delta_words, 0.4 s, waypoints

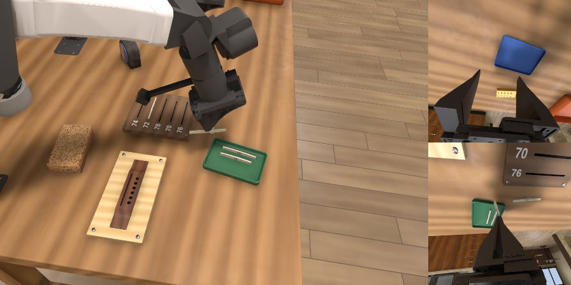R 19 492 445, 35 93 7, -14 -2 99, 2. L -33 451 825, 3 100 2, 11 -2 99, 75. Camera 563, 5 77 63, 100 -7 0

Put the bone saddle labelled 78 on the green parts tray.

R right 49 down 7 near 39 tipaway 1 cw 24 tipright 1 close 2 L right 0
